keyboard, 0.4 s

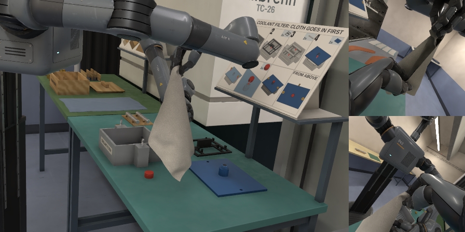R 25 173 1071, -38 91 17, -82 -41 39, 0, tips 14 43 123, 24 49 125, 6 52 125, -13 47 121. L 9 330 1104, -63 38 -68, -73 1 69, 0, tips 16 -40 124, 24 -50 125, 6 -48 125, -13 -48 121. Base. Camera 1366, 3 28 96, 99 -10 0

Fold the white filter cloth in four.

R> d11 f6 s5 e7 L> d2 r4 w5 i3 q5 l3
